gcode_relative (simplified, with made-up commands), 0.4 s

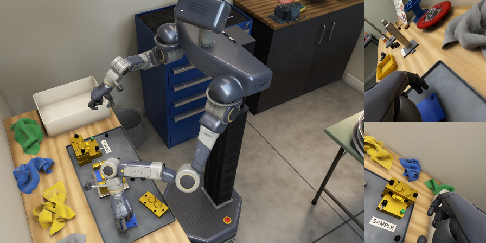R 413 -276 206, 1 0 -100, 99 -17 1, 25, tips 16 19 107, 16 75 108, 6 43 74, -10 40 66, -21 39 60. L 536 212 37, 0 1 -100, -15 -99 -1, 69, tips 15 -5 125, 24 -89 126, 6 -88 125, -10 -41 66, -21 -39 59. Base. Camera 638 915 1272, -34 -62 -71, -88 48 0

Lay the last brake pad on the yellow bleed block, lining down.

T2 G91 G1 X-0.8 Y0.2 Z-10.8 A-0.3 B0.3 C0.0 S68.6
